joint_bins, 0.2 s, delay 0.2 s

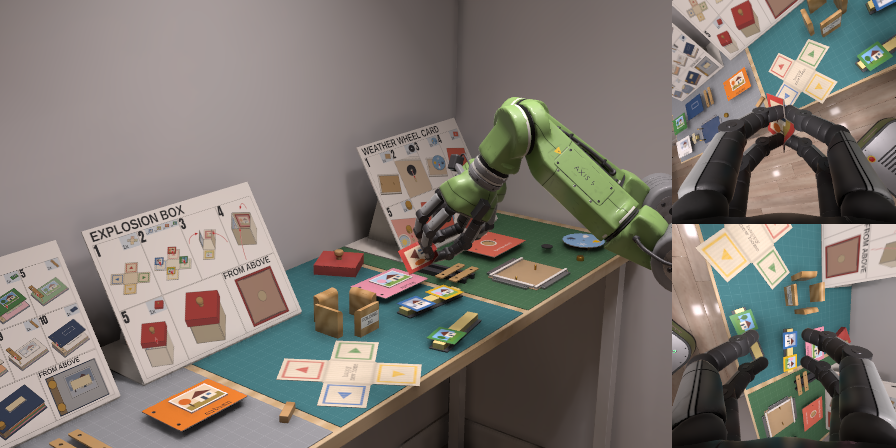R joints -12 -31 85 74 29 -124 82, 530 -165 240, 49 -15 -86, 71 -50 49, 47, tips 18 -36 147, 18 28 147, -18 28 147, -18 -28 147. L joints -14 -32 96 65 37 -117 85, 545 87 288, 55 -11 -83, -72 -55 -41, 0, tips 19 6 146, 18 -6 145, -18 -6 145, -18 6 146. Torso joints 729. Base. Camera 385 1590 833, 20 -93 -32, -98 -20 -1

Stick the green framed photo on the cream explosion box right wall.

126 128 104 127 113 158 106 17 128 134 126 128 119 124 128 119 124 128 137 124 147 130 128 139 125 131 161 0 128 128 128 128 128 128 128 128 128 128 128 128 128 128 128 128
